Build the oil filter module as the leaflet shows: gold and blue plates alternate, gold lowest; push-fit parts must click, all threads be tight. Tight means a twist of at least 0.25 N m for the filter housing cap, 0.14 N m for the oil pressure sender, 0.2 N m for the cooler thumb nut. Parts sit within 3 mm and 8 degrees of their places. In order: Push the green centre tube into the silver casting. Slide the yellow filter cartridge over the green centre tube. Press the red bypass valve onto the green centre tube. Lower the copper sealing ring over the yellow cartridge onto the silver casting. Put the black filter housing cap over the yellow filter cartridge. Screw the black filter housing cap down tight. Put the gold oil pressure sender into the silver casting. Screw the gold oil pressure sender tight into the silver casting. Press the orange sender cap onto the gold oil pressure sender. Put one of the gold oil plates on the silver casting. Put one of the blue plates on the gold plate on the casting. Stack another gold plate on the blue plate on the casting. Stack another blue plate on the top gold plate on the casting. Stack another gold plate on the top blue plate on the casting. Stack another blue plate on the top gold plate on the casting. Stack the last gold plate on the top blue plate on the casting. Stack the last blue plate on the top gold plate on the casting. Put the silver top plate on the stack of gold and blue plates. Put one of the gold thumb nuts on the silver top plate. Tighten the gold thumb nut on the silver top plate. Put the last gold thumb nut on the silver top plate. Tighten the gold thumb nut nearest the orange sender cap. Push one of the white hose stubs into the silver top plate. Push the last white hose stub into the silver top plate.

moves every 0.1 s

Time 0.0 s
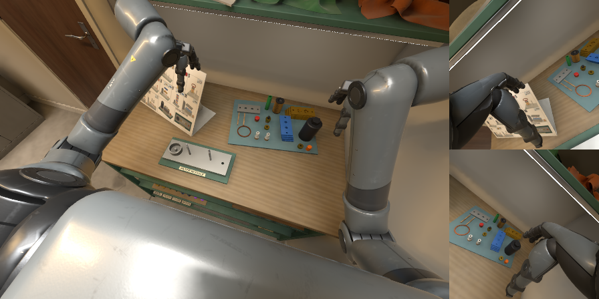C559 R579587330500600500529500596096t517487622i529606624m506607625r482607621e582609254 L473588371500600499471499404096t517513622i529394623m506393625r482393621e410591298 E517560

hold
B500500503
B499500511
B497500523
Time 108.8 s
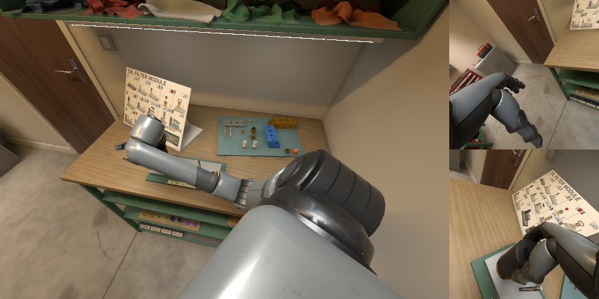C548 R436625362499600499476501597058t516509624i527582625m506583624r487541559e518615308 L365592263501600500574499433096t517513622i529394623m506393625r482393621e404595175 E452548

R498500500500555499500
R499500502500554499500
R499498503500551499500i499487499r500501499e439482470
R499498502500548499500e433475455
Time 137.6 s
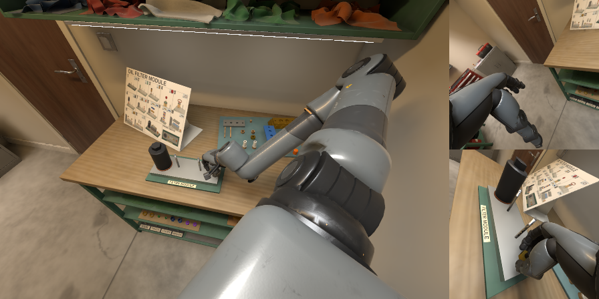C548 R489643350501600500435500576021t518530622i525567623m506568623r487540564e576542335 L365592263501600500574499433096t517513622i529394623m506393625r482393621e404595175 E452548

R501499500500469501500t499492502
Rt498490502m500505501
Ri500503501m500502501r500500501
Ri500501500
Rt500504500i500496500m500497500
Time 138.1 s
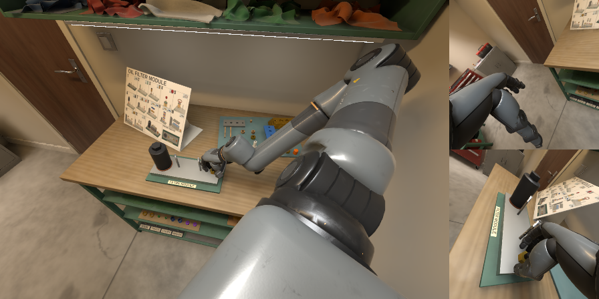C548 R490643350500600500423500563035t517521624i526572625m506573625r487540567e578537333 L365592263501600500574499433096t517513622i529394623m506393625r482393621e404595175 E452548

R500501500500501500500t500507500i499493500m500492500
R500501501500502500500t500509500m500489500
R499501501500503500500t500506500i499493500m500494500
R499501501500507500500t500506499i499495499m500500499
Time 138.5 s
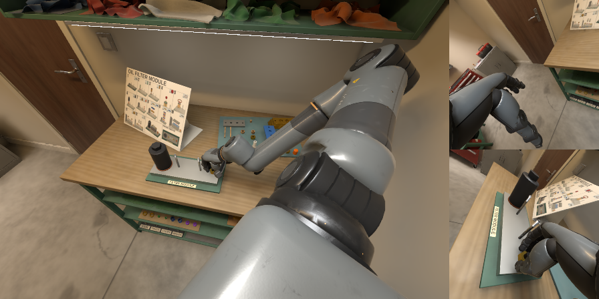C548 R489643351500600500424500565021t516527624i525565625m506565626r487540567e578538333 L365592263501600500574499433096t517513622i529394623m506393625r482393621e404595175 E452548

R500501500500523500500t501508498i500495499m500495498
R500501501500541500500t503522493i499491496m500488495r500500498
R500501501500550500500t504529489i499486495m500483493r500500497e486536514
R500501500500552499500
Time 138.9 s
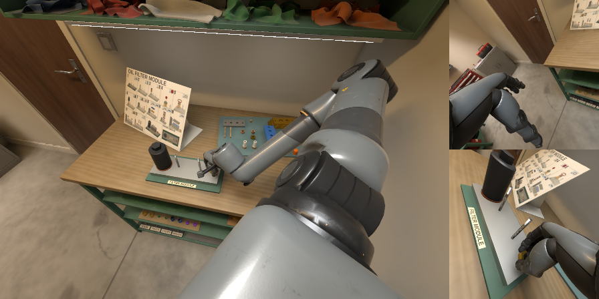C548 R489643351499600499466500594016t517530623i525561624m506564625r487540565e575547337 L365592263501600500574499433096t517513622i529394623m506393625r482393621e404595175 E452548

R500501500500552499500t503528489m500483493r500500497
R500501500500552499500r500500497e470541514
R501501500500552499500t502526490i499489496m500484494r500500497 L501500501
R501501499500551499500t502524491i499490496m500486494r500500497
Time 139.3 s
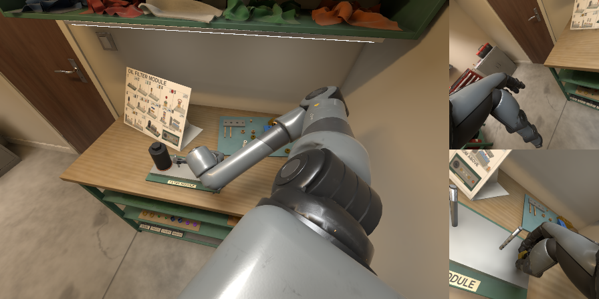C548 R489643352499600500542500591015t517531623i525560624m506564625r487540561e563564342 L365592263501600500574499433096t517513622i529394623m506393625r482393621e404595175 E452548

R501501499500551499500t502522492i499491497m500487495
R501501498499548499500t501521493r500501497 L500499499
R500500497499530499500t501520493i499492497m500488495 L501499498
R500500497500511499500t501519493
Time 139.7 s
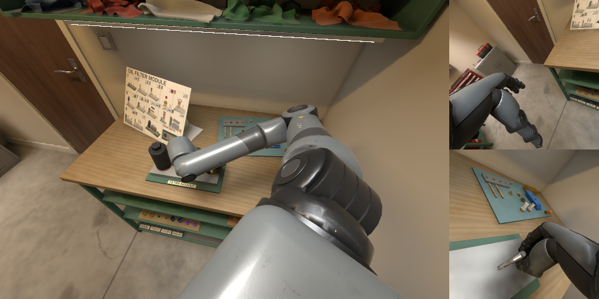C548 R490643352500600500587500549015t517531623i525561624m506564625r487541558e554575342 L365592263501600500574499433096t517513622i529394623m506393625r482393621e404595175 E452548

R500500497500502500500t501518494r500501499
Rm500487495
Rt500515495i499493498m500490496
R500500498499499500500t500505499i500498500m500496499
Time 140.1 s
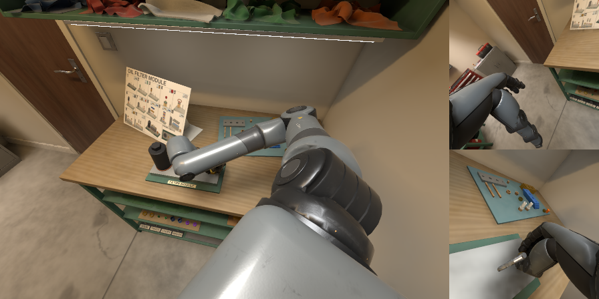C548 R489643352500600500588500547015t518531623i525561624m506564625r487542557e554576342 L365592263501600500574499433096t517513622i529394623m506393625r482393621e404595175 E452548

R500500498500497500500t500499500i500501500m500501500r500499501
R500501498500496500500t500499500i500501500m500501500
R500501499500493500500t499498500i500502500m500502500e502494502
R500501499500477500500t499498500i500502500m500502500 L500500500
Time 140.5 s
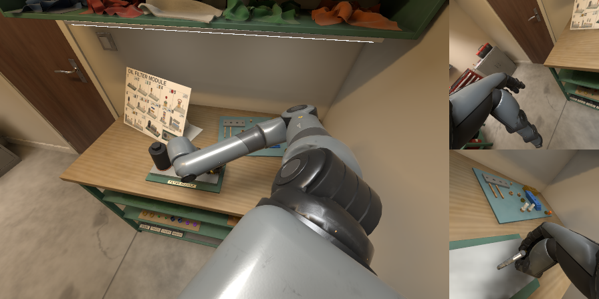C548 R489643352500600500586500551019t518529623i525563624m506566625r487541558e554574343 L365592263501600500574499433096t517513622i529394623m506393625r482393621e404595175 E452548

R500501498500459500500t499494500i501506500m500506500r500500501
R500501498499451500500t499491500i501507500m500507500r500499505
R501501498500448500500t499491500m500506500r500499506
R501501498500448501500t499493500i500504500m500504500r500499506
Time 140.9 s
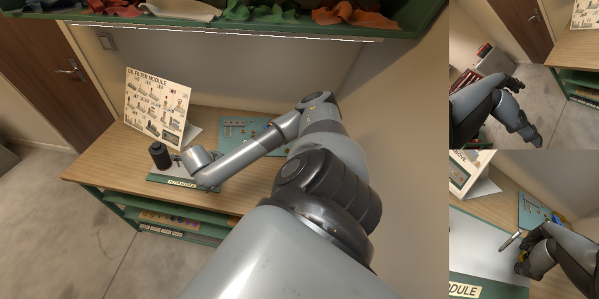C548 R489642352501600500534499594033t517522623i526570624m506573625r487540562e564563342 L365592263501600500574499433096t517513622i529394623m506393625r482393621e404595175 E452548

R500501498500448501500t499496500i500503500r500500504
R500501498500448500500m500501500
R500501498500448500500t500502500i500500501
R501501498500448501500t500510499i500495499m500496499r500500499
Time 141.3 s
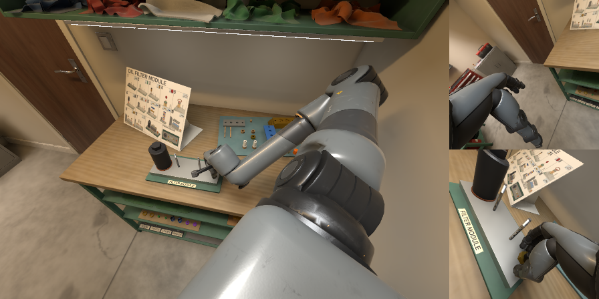C548 R489642351501600501459500591038t517519623i526572625m506574624r487540566e575546336 L365592263501600500574499433096t517513622i529394623m506393625r482393621e404595175 E452548

R502501498499451501500t501520496i499491498m500491497r500500497
R502501499499469500500t502524494i499488497m500488497
R501500501t499494501i500504501m500501501r500500502
R499499502500498501500t499489502i501508502m500505502
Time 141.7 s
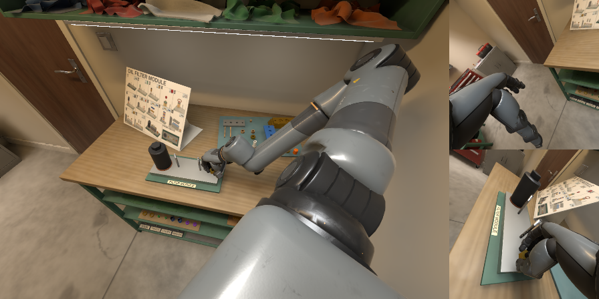C548 R490643350501600500423500563019t518531622i525564623m506568623r487540564e577537333 L365592263501600500574499433096t517513622i529394623m506393625r482393621e404595175 E452548

Rt498487502i501510502m500505502
Rt499491502i500504501m500502501
Rt500501501i500498500m500497500
R500501501500502500500t500511500i499490500m500491500
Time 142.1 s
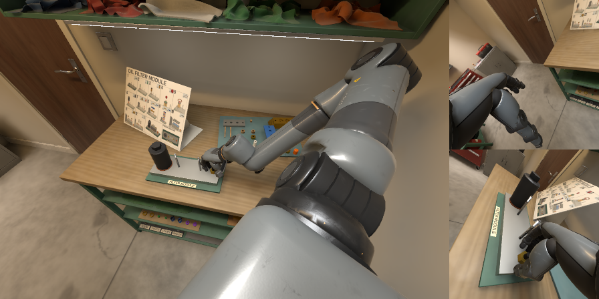C548 R490642351500600500422500563036t516520624i526572625m506571625r487540566e578537333 L365592263501600500574499433096t517513622i529394623m506393625r482393621e404595175 E452548

R500502502500503500500t500508500i499493500m500489500
R499502503500503500500t500508499i499494500m500495500
R499502502500507500500t501507499i500495499m500500499
R500502501500524500500t501510498i500495499m500495498
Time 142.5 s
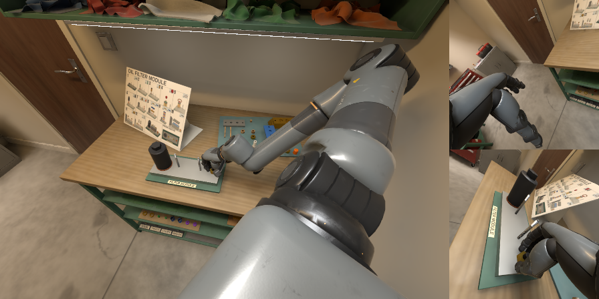C548 R490642351500600500427500568021t516526624i525563625m506565625r487540566e578538333 L365592263501600500574499433096t517513622i529394623m506393625r482393621e404595175 E452548

R499502501500541500500t503523492i499490496m500488495r500500497e492526511
R499502501501549500500t505533487i499484494m500484493
R498501501501551500500m500487494r500500497e478542517
R498501501500552499500t507530489i499486495m500488495r500500497
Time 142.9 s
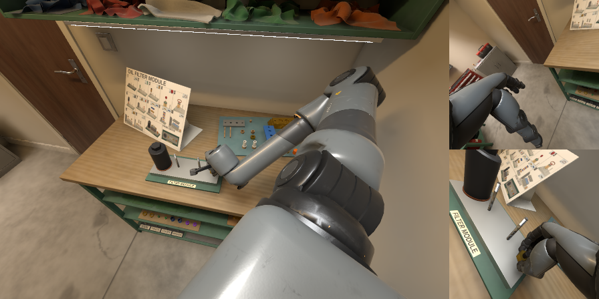C548 R489643352499600500485500599016t513529623i525562624m506561624r487540564e572551339 L365592263501600500574499433096t517513622i529394623m506393625r482393621e404595175 E452548

R498501501500552499500t508529489r500500497
R499501501501552499500t508525491i499489496m500490496r500500497
R499501501501552499500t507521494i499491497m500492497r500500497e468537507
R498501502500551499500t507520494m500493497
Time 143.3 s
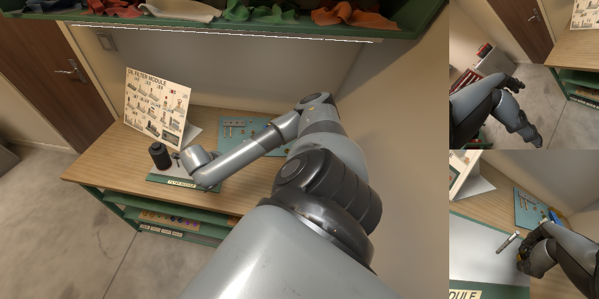C548 R490643352500600500558500581016t514529623i525562624m506561624r487540560e560567343 L365592263501600500574499433096t517513622i529394623m506393625r482393621e404595175 E452548

R498501502500548499500r500501498
R498501501500530499500
R498501501500511500500
Rt507521493i499488496m500491496r500501499
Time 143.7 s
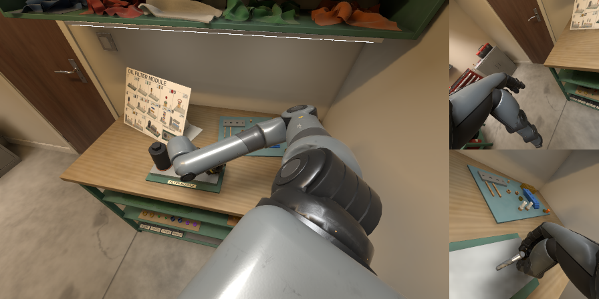C548 R490643352500600500588500548017t515529623i525563624m506562624r487541558e554575343 L365592263501600500574499433096t517513622i529394623m506393625r482393621e404595175 E452548

Rt507522493m500490496
Rt505517495i499491497m500493497
R498501502500499500500t501506499i500497499m500498499
R498501502500498500500t500499500i500501500m500501500r500499501
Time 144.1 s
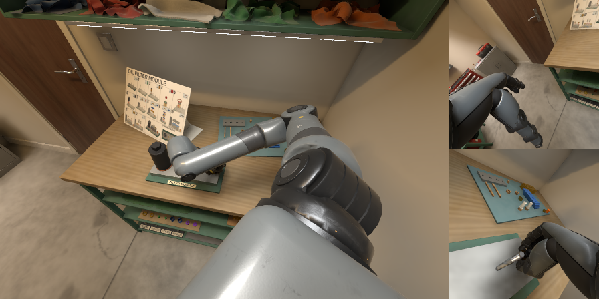C548 R490643352500600500588500548017t515529623i525563624m506562624r487542557e554575343 L365592263501600500574499433096t517513622i529394623m506393625r482393621e404595176 E452548

R498501502500497500500t500499500i500501500m500501500
R499501502500493500500t500498500i500502500m500502500
R499501501500477500500t500497500i500502500m500502500e508486502
R498501501500459500500t501494500i501506500m500506500r500500501
